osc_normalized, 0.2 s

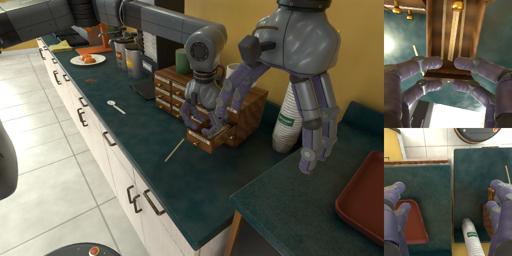R 504 -353 324, 0 0 -100, 0 100 0, 151, tips 22 -87 176, 22 87 176, -22 87 176, -22 -87 176. L 610 -83 120, 10 2 -99, 25 -97 0, 18, tips 22 18 156, 22 -18 156, -22 -18 156, -22 18 156. Camera 217 -511 531, 51 64 -58, 80 -60 4

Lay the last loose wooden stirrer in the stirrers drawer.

[0.000, 0.000, 0.000, 0.000, 0.000, 0.000, -1.00, 0.000, 0.000, 0.000, 0.000, 0.000, 0.000, 0.000, 0.000, 0.000, 0.000, 0.000, 0.000, -0.279, 0.099, 0.022, 0.053, -0.176, 0.113, 0.77, 0.000, 0.000, 0.000, 0.000, 0.000, 0.000, 0.000, 0.000, 0.000, 0.000, 0.000, 0.000]
